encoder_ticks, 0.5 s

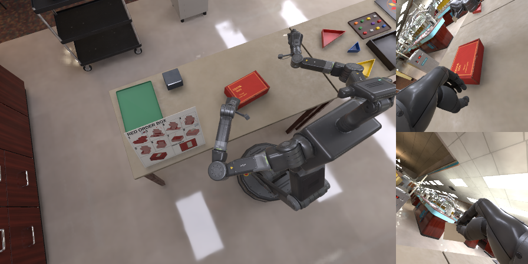R joints 53 46 -69 81 -36 -67 107, 661 -409 211, 74 -45 -50, 42 -28 86, 0, tips 14 41 124, 21 50 125, 4 54 124, -12 46 121, -27 49 109. L joints 34 60 -35 119 77 -63 -12, 408 205 168, 5 -6 -100, -58 81 -8, 16, tips 15 -32 124, 21 -62 125, 4 -63 125, -12 -62 122, -27 -65 109. Torso joints 347. Base. Camera 9 654 1309, 32 -15 -94, -51 -86 -3
2651,2575,1258,2970,1635,1287,3262,0,14,41,124,21,50,125,4,54,124,-12,46,121,-27,49,109,2436,2730,1647,3399,2925,1337,1909,16,15,-32,124,21,-62,125,4,-63,125,-12,-62,122,-27,-65,109,347,0,0,2048

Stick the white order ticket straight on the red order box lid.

2594,2645,1211,3233,1581,1288,3302,0,18,55,118,21,43,123,4,50,122,-12,46,121,-27,49,109,2655,2434,1527,3066,2930,1207,1694,6,16,-43,121,21,-56,124,4,-61,124,-12,-62,122,-27,-64,109,346,0,0,2048
